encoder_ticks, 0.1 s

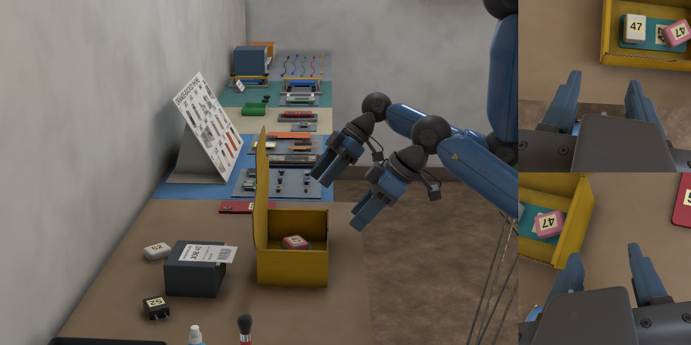R joints 8 -9 123 22 -77 -31, 497 -191 140, 61 28 -74, 43 -90 1, 50. L joints -23 -17 138 -10 -86 15, 415 118 169, 59 -6 -81, -10 -100 0, 50. Torso joints 773. Base. Camera 479 1354 715, 10 -93 -34, -99 -10 -2
2135,1941,3445,2294,1173,1695,50,1792,1854,3616,1937,1070,2216,50,773,0,0,2048

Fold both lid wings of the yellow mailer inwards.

2131,2026,3393,2316,1127,1677,49,1937,1938,3547,2071,1092,2018,50,773,0,0,2048
